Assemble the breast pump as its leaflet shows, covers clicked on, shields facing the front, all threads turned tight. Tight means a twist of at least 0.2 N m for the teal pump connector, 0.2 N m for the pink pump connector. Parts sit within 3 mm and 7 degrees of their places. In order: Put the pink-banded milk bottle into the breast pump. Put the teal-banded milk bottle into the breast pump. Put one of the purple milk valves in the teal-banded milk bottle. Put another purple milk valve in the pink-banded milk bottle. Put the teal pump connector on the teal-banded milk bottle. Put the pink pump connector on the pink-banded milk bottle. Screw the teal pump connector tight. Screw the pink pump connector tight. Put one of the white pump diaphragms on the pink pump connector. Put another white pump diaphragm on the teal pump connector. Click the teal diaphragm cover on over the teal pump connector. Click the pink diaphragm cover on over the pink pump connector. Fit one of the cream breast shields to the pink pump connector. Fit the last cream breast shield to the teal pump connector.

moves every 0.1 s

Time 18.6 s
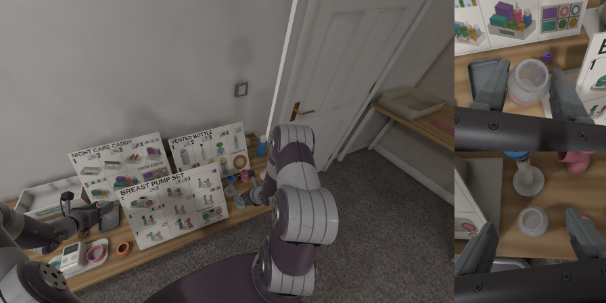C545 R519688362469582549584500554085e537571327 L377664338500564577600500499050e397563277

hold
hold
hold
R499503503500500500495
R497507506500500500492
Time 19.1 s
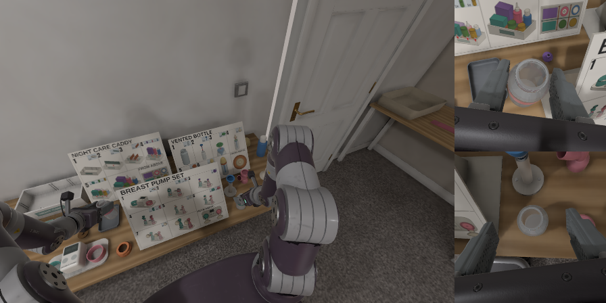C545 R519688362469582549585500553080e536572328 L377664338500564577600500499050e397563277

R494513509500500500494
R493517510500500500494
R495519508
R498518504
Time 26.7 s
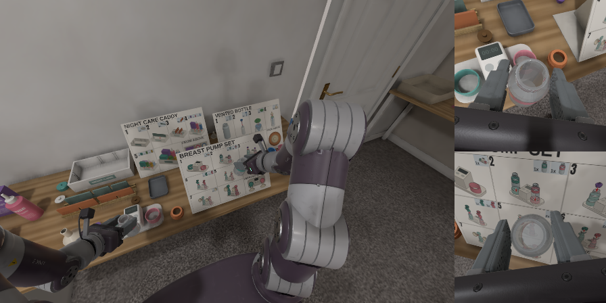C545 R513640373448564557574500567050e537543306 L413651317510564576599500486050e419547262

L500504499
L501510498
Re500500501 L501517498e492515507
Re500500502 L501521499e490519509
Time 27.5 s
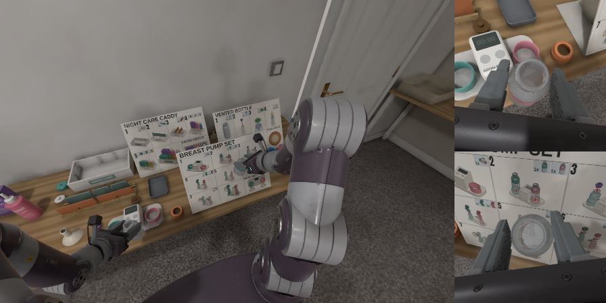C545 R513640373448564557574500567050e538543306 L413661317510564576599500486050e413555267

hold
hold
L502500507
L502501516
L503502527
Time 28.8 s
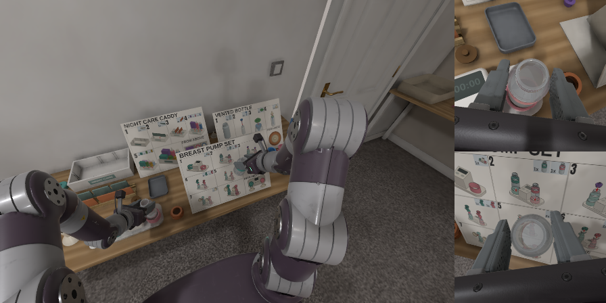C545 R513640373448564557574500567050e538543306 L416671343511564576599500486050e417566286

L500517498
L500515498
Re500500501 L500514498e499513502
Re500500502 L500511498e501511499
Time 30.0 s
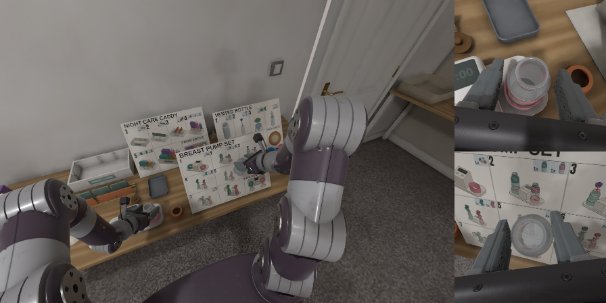C545 R513640373448564557574500567050e538542307 L416679343511564576599500486064e416575288

L500490497e504492492
L500483493
L499477490
L498473486501500500500
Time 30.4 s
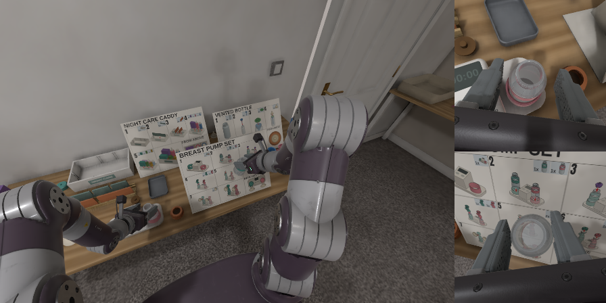C545 R513640373448564557574500567050e538542307 L416673340510564576599500486064e417569283

L498473483
L498478485
L499484489
hold
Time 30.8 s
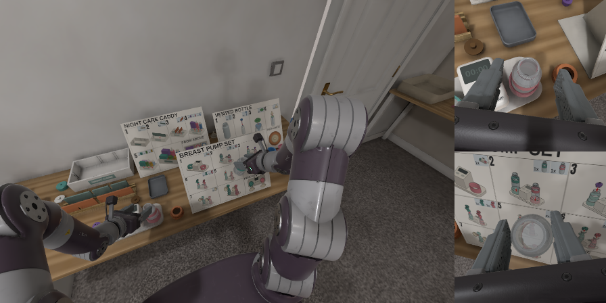C545 R513640373448564557574500567050e538542307 L415664334510563577599501486064e419560276

L500498498
hold
hold
R493499496500499500500 L496494494500499500500
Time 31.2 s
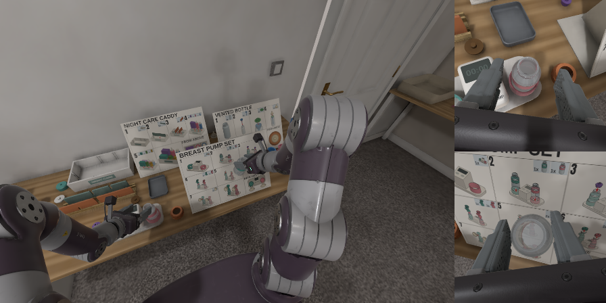C545 R513640373448564557574500567050e538542307 L415663334510563577599500486064e419560275

R483499493500497500500 L492488487500498500500
R470499488499495499500 L486480477500496500500
R459499483499492499500 L480473470500494500500
R453499480499490498500 L477469466499493499500
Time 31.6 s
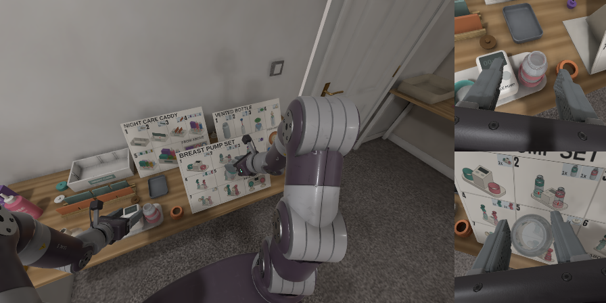C545 R501640369445566552569500573050e533541305 L409655325506563577600501492064e420553266

R450499480498489498500 L476468464499493499500
R449499479498488499500 L476469464499493500500
R449499479498487499500 L478472468499494500500
R449499479498487498500 L484478476500496500500
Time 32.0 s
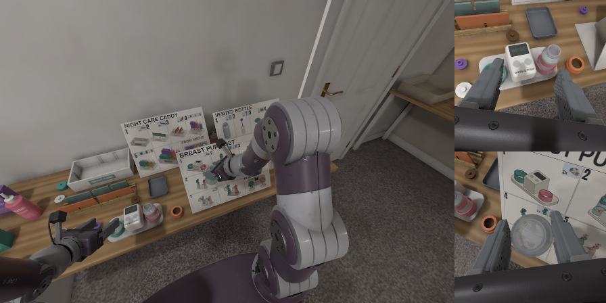C545 R480640361440569541556500583050e525541303 L399642311498564577600500502064e425543252

R449499480498487498500 L490485484500498500500
R449499480499487498500 L495492492
R449500480499487498500
R449499480499487498500
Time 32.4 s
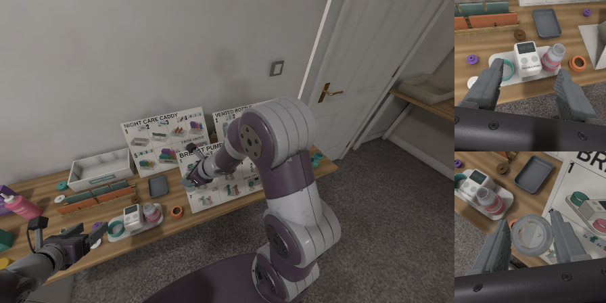C545 R458640353437572528539499592050e516542303 L397638306497564577600500504064e428541248

R450499479498487498500
R451499479499487498500
R450499480499487498500
R450498481499487498500
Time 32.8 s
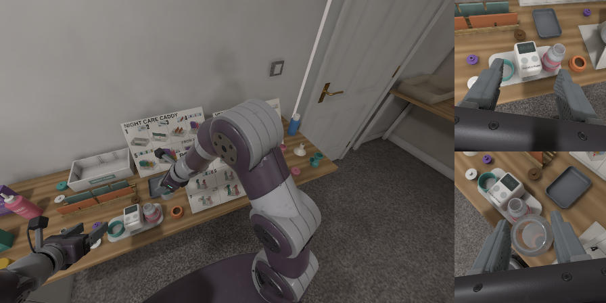C545 R437641344436576514521500598050e505544304 L397639307497564577600500504064e428541248

R450498480500487498500
R451498480500487498500
R451498480500488498500
R452499481500488498500 L501499499
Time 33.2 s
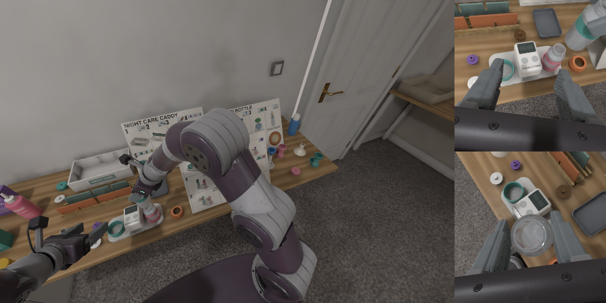C545 R416641336438579502503500600050e494549304 L397639306497564577600500504064e428541248

R455502482500488498500
R464511485500488498500
R474521489500489498500
R486532495501491499500
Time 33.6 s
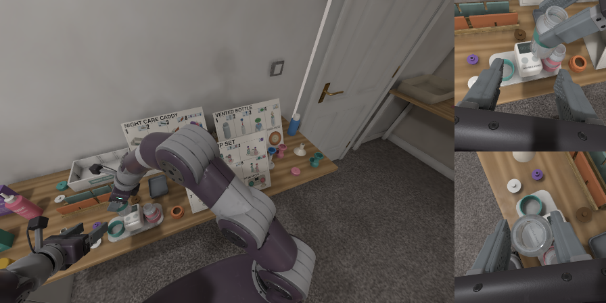C545 R400647329443581491485500599050e482559306 L397639306497564577600500504064e428541248

R495538498501494500500
R500533499500497500500
R502523500
R502511501
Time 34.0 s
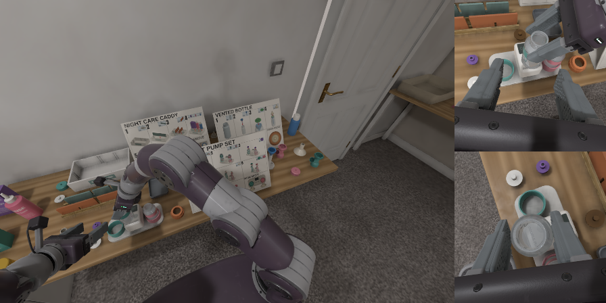C545 R398660328444582488479500598050e476567309 L397639306497564577600500504064e428541248

R502503500
hold
hold
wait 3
L502499500
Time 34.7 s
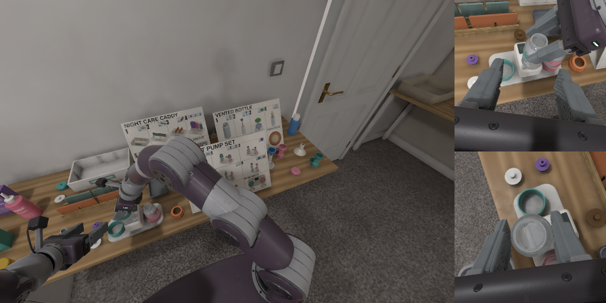C545 R398661329444582488479500598050e476567309 L397639306497564577600500504064e428541248

hold
hold
hold
R495500498
R487502496
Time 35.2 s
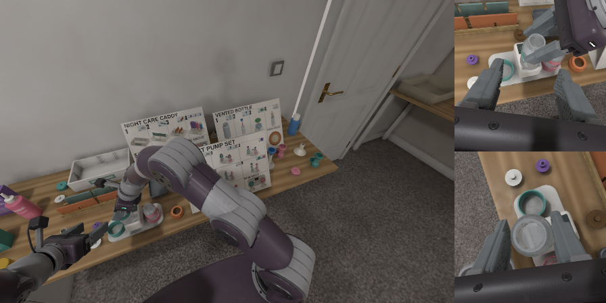C545 R396662328444582488479500598050e475568309 L397639307497564577600500504064e428541248

R477504493
R470505491
R468507491
R473510493
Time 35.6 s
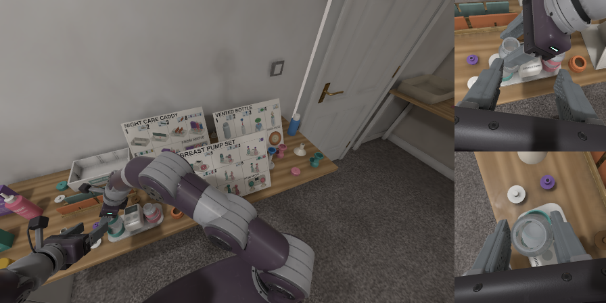C545 R384665325445582488479500598050e469576308 L397639307497564577600500504064e429541248

R483513495
R493517497
R498518499
R501518500
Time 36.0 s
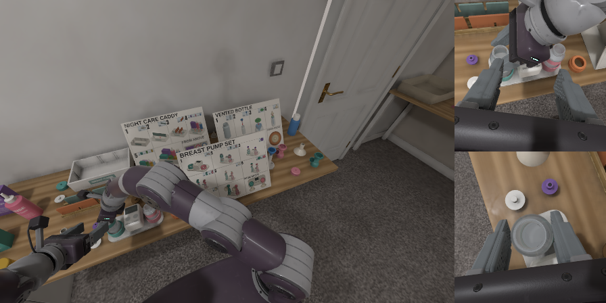C545 R380673324444582488479500598050e465584307 L397639307497564577600500504064e429541248

R501515500
R501513499
R502513499
R502513499
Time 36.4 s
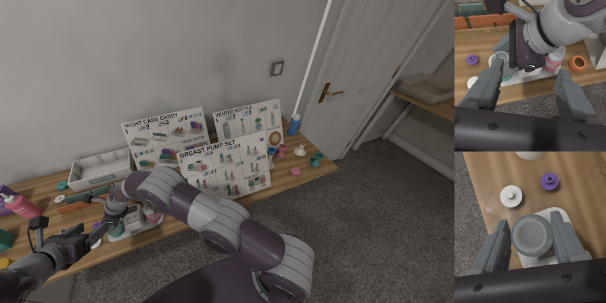C545 R380679324444582489479499598050e463589308 L397639307497564577600500504064e429541248

R502509499
R501506498
hold
L501499499
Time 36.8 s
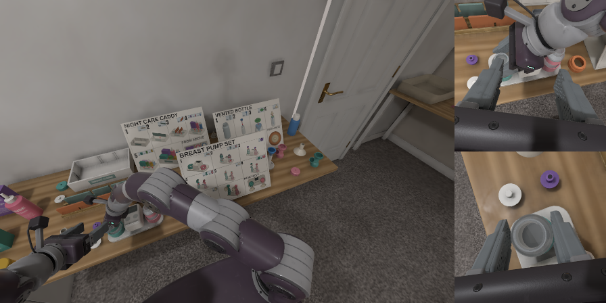C545 R380681325444582488479499598050e462591308 L397639307497564577600500504064e428541248

hold
hold
R501502498500499500515
R501501498
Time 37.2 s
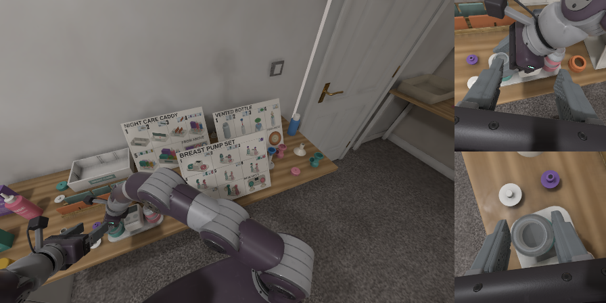C545 R380681324444582488478500598064e462591308 L397639306497564577600500504064e428541248

R502497499
R502490500
R505483500
R508477501500501500500
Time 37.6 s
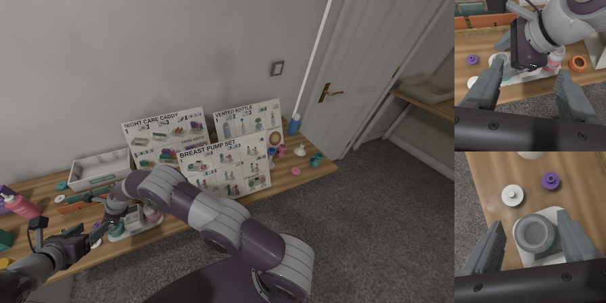C545 R381676324444582488479500598065e464588308 L397639306497564577600500504064e429541248

R511473502
R513472502
R512477502
R510484502
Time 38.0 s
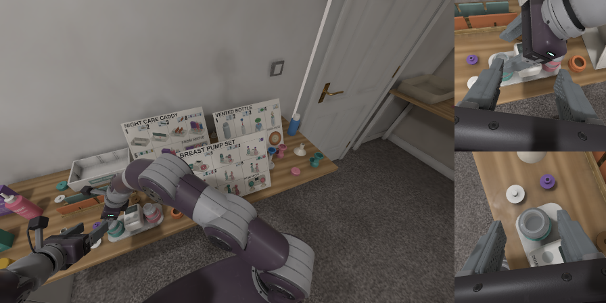C545 R386667325444582488479500598065e468578308 L397639306497564577600500504064e428541248

R506492501
hold
R502499499
hold
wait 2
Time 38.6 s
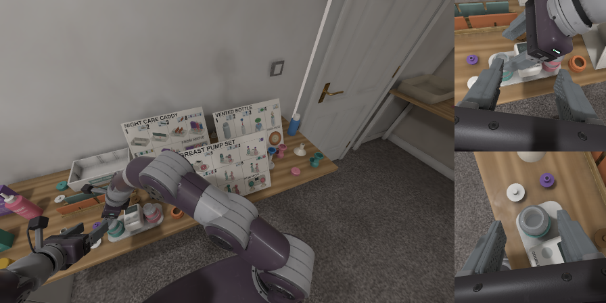C545 R387665325444582488479500598065e469576308 L397639306497564577600500504064e428541248

hold
L495499496
L486499492500499500500
L474499487500498500500
L465501484500497500496
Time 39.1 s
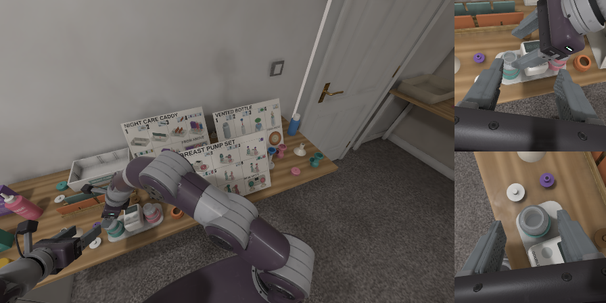C545 R386665325444582488479500598065e469576308 L390638303496564577600500505064e424541247

L463508489500496500500
L465516499500496500497
R501499500 L471526510500495501500
L477534519500495501500
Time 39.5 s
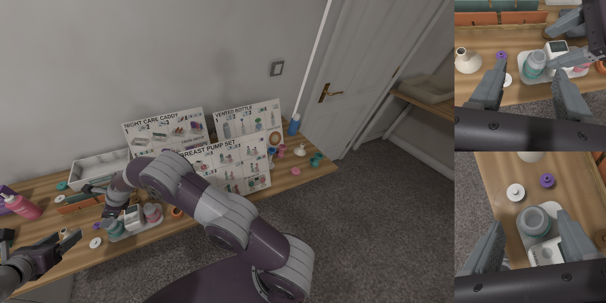C545 R387665326444582488479500598065e469576308 L376645303493564576599499510057e411547250

L480537524499495501500
L481539524499495501500
L481539525500495501500
L481539524500496501500
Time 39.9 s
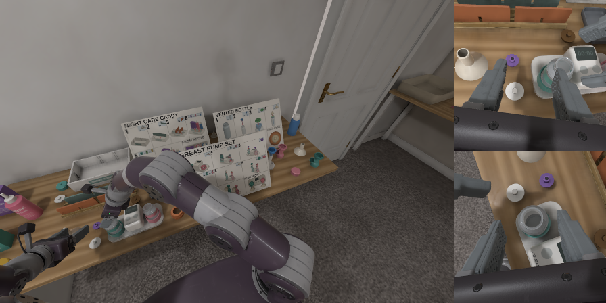C545 R387665326444582488479500598065e469576307 L366662313488564576599499516057e398561259

L482538523500496501500
L484534522500496501500
L489525517
L494516511500498501500
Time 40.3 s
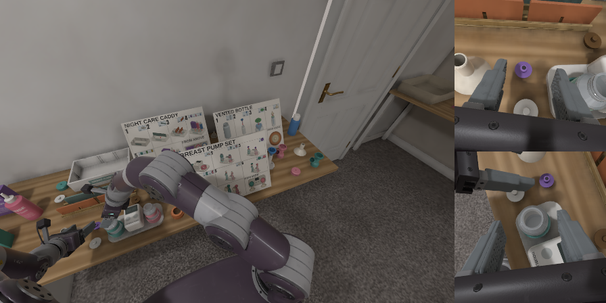C545 R387665325444582488479500598065e469576307 L359677322485565575598499520057e391575267

L498508505
hold
hold
hold
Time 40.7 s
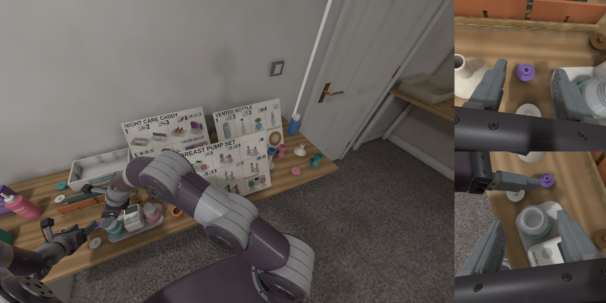C545 R387665325444582488479500598065e469576307 L358679324484564575598500521057e390577269

L500502504500500500495
L499506510
L497511516500500500495
L496515519
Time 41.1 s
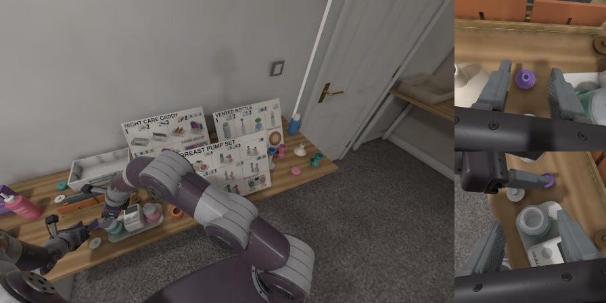C545 R387665325444582488479500598065e469576307 L357683329484565575598499521046e389581272

L497517515500500501495
L499518510
L500515504501500501495
L501512501
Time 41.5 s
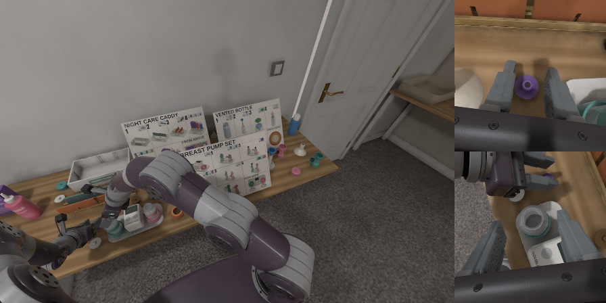C545 R387665325444582488479500598065e469576307 L356691333484564575598500521036e387589276

L501507499500499500495
L502504499
L501501499500500500496
hold
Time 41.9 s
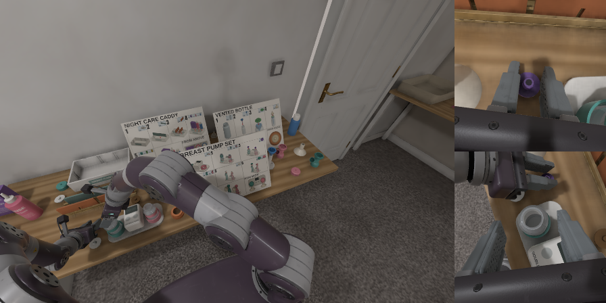C545 R387665325444582488479500598065e469576307 L356693332484564575598500521027e387591276

hold
L502499500500500500495
hold
L501498500500500501495
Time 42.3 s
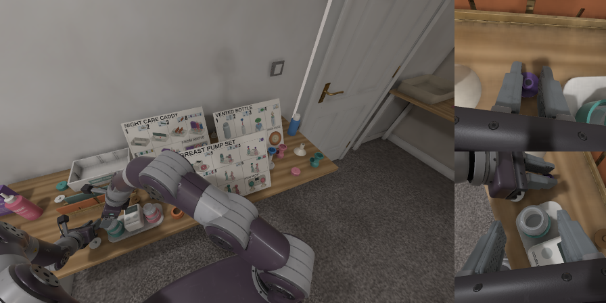C545 R387665325444582488479500598065e469576307 L356693333484564575598500521017e387591276

L501498499
L501499499500500500495
hold
L501499500500500500496
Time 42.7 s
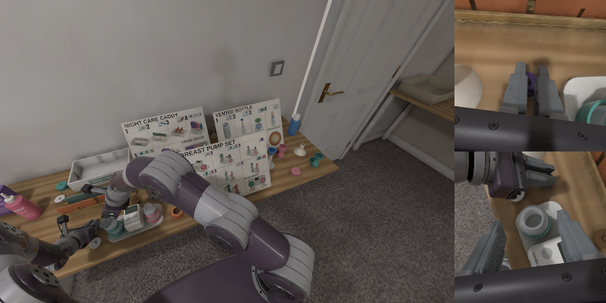C545 R387665325444582488479500598065e469576307 L356693333484564575598500521013e387591276

hold
L501499500500500500496
hold
L502499499
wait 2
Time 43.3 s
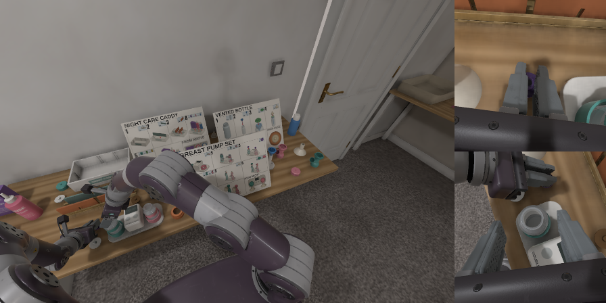C545 R387665325444582488479500598065e469576307 L356693333484564575598500521013e387591276

R509496502500501501500 L501494500
R518493506500503501500 L501487499
R531489511500506501500 L503477494
R542486514500508502500 L504471488
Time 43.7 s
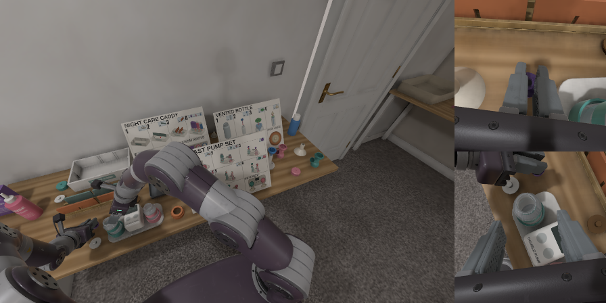C545 R396662329442581492486499599065e474570308 L357686331483564575598500521013e388586275

R550484516500510503500 L507467479
R552484518500512503500 L511466472
R552484519499513502500e531473501 L518468471
R553484519499513502500e532475501 L525470473
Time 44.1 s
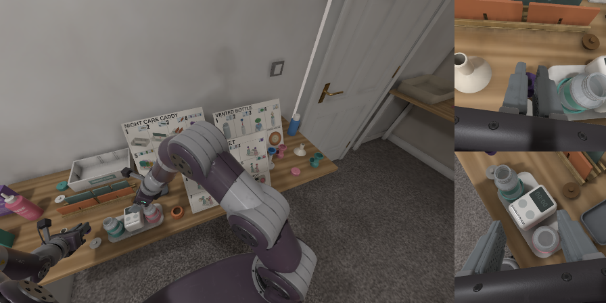C545 R417655337437578503504500600065e487558309 L362673320483564575598500522013e392573267

R553484519500513503500e533478499 L534472478
R553484519500513503500e534481497 L540474483
R554483519501514502500e533482494 L542475485
R553484519501514502500e532484492 L539477487
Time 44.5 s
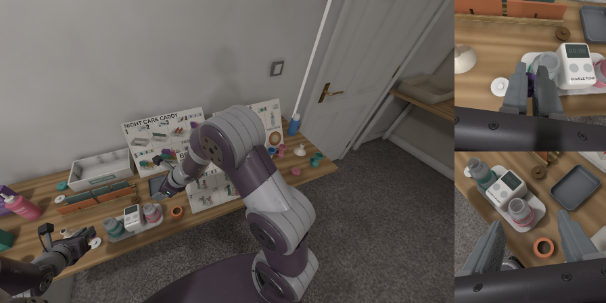C545 R439648345435575516524499597065e502548307 L378662312483564575598500522013e404560261

R552484519501513503500e532486492 L530483490e519482493
R552483520501513503500e531487491 L520489493
R552483520501514502500e530487489 L510494497
R552484520501514502500e527489488 L503498499
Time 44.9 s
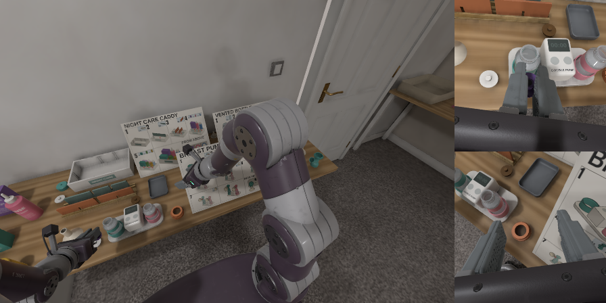C545 R460641354436571530542500591065e515543303 L385658310484564575598500521013e410555258

R553483520501514502500e526490487
R554482520502514503500e524491486 L501499499
R554483520502514502500e521492486
R554483520502514502500e519494487
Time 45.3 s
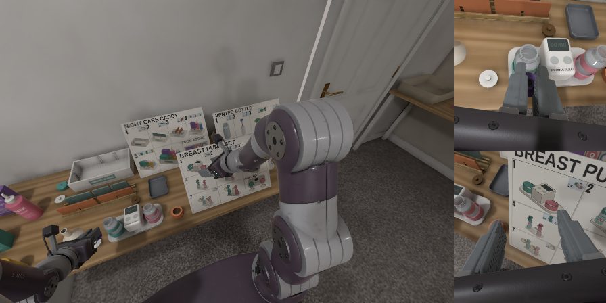C545 R483634362441568544559500580065e526539298 L385659310484564575598500521013e409555258

R554482520502514502500
R553482519502513502500
R551483519502510501500
R547485517501507500500
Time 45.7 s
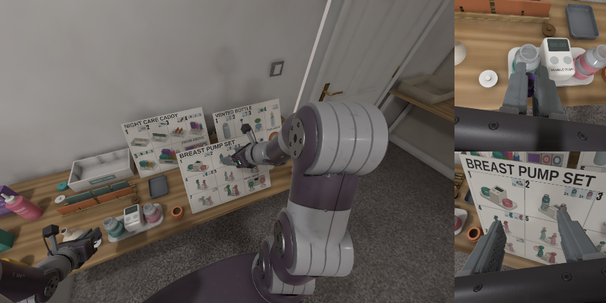C545 R504627370446564554571501570065e533537294 L385659310484564575598500521013e409555259

R537489513501505500500
R524492509
R512496504
R504498501
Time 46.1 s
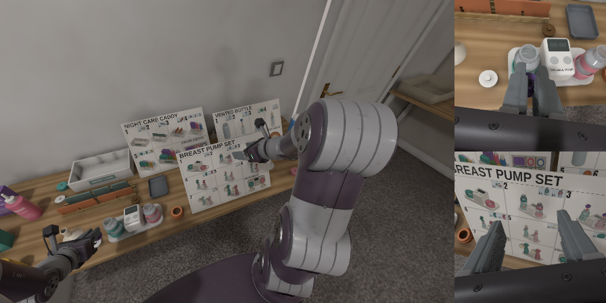C545 R513624373448564557574500568065e535536294 L385659310484564575598500521013e409555258

hold
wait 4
L500500499
hold
hold
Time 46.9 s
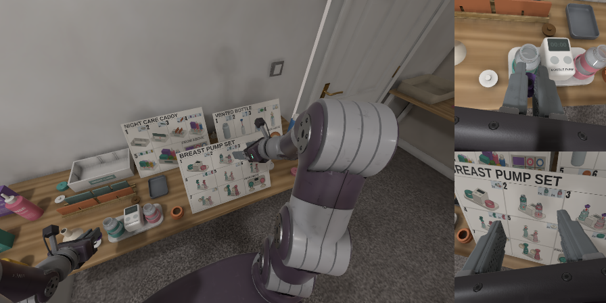C545 R513624373448564557574500568065e535536294 L385659310484564575598500521013e409555258

hold
L499501507
L497503515
L494505526
L492507533
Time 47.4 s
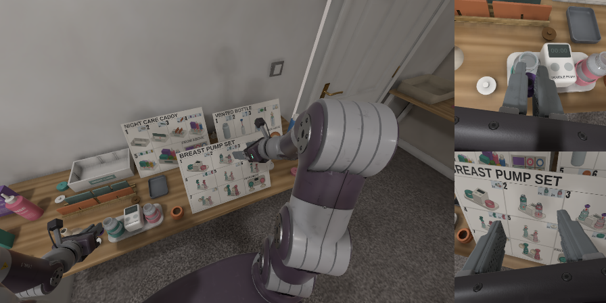C545 R513624373448564557574500568065e535536294 L383661317484564575598500521013e408557263

L493510531
L495512524
L498511513
L500510504
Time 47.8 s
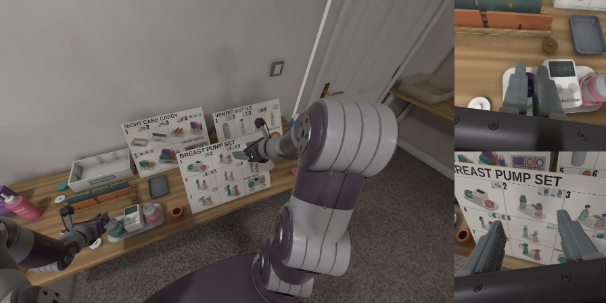C545 R513624373448564557574500568065e535536293 L381666327484564575598500521013e406563270

L500509499
L500508499
L500505499
L501503499
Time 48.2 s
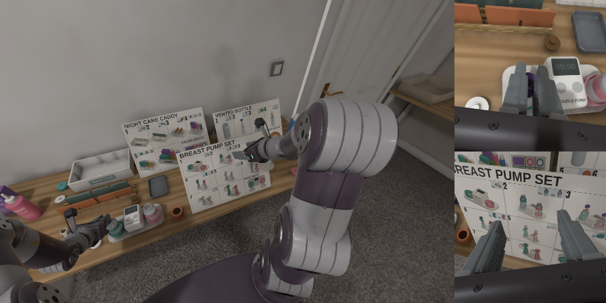C545 R513624373448564557574500568065e535536294 L380669327484564575598500521013e405566272

L501502499
hold
hold
hold
